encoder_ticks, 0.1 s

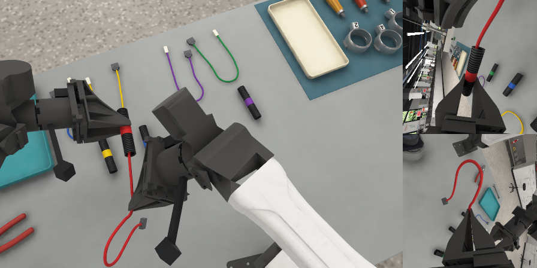R joints 29 -14 107 59 52 55, 231 -54 236, 3 72 -69, 26 66 70, 3. L joints 28 18 96 14 37 69, 387 -53 216, 5 -93 -36, -21 35 -92, 20. Camera 154 -147 760, 32 -8 -94, -22 -98 1
2375,1886,3260,2722,2638,2672,3,2362,2248,3138,2204,2469,2839,20

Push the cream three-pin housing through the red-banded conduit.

2381,1897,3260,2727,2637,2672,0,2377,2268,3117,2204,2469,2837,16
